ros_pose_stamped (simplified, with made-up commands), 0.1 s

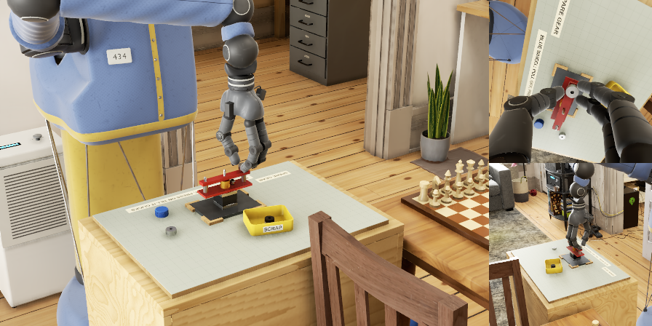R 694 48 122, 0 0 -100, 93 36 0, 21, tips 0 -23 176, 15 21 178, -15 21 178. Camera 2249 -754 894, -81 42 -41, 47 88 -1
pose: {position: {x: 0.6937, y: 0.0479, z: 0.1218}, orientation: {x: 0.565, y: 0.825, z: 0.000, w: 0.003}}
gripper: {position: 0.0212}
thumb: {thumb_x: 0.0000, thumb_y: -0.0227, thumb_z: 0.1761}
index: {index_x: 0.0152, index_y: 0.0211, index_z: 0.1778}
middle: {middle_x: -0.0152, middle_y: 0.0209, middle_z: 0.1781}

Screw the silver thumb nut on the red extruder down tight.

pose: {position: {x: 0.6938, y: 0.0479, z: 0.1217}, orientation: {x: 0.563, y: 0.826, z: 0.000, w: 0.003}}
gripper: {position: 0.0250}
thumb: {thumb_x: 0.0000, thumb_y: -0.0249, thumb_z: 0.1761}
index: {index_x: 0.0152, index_y: 0.0230, index_z: 0.1778}
middle: {middle_x: -0.0152, middle_y: 0.0234, middle_z: 0.1773}
